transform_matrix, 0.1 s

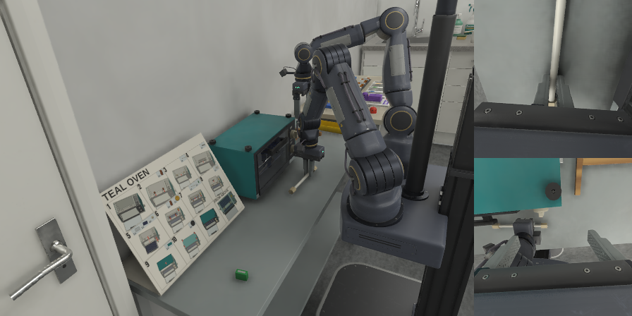R 412 -170 218, 0 0 -100, 0 -100 0, 110. L 353 -82 -14, 0 0 -100, 100 -8 0, 10. Base. Camera -62 1040 667, 50 -74 -45, -85 -52 -9
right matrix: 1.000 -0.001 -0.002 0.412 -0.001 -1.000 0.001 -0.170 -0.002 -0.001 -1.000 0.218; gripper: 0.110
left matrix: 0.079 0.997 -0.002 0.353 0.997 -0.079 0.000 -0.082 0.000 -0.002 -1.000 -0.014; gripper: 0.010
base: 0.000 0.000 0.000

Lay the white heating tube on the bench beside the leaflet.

right matrix: 1.000 -0.001 -0.002 0.412 -0.001 -1.000 -0.001 -0.170 -0.002 0.001 -1.000 0.218
left matrix: 0.079 0.997 -0.002 0.353 0.997 -0.079 0.000 -0.082 0.000 -0.002 -1.000 -0.009; gripper: 0.000
